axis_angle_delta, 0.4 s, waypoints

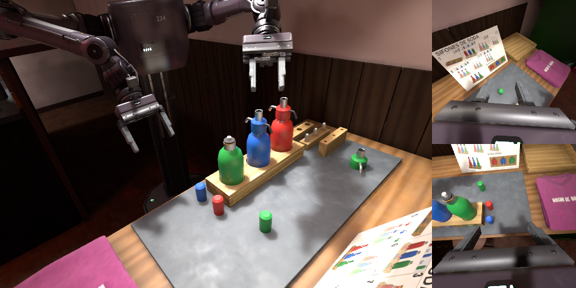R 559 -148 236, 60 17 -79, 28 -96 0, 104. L 743 105 392, 64 -41 -65, -54 -84 0, 50. Base. Camera 1194 -212 585, -79 31 -53, 42 91 -8

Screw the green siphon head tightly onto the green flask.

right position: 0.5 8.1 -7.6; rotation: 0.29 -0.62 0.73 23.5
left position: -1.6 12.2 -8.8; rotation: 0.18 0.25 0.95 6.3
base: 0.0 0.0 0.0
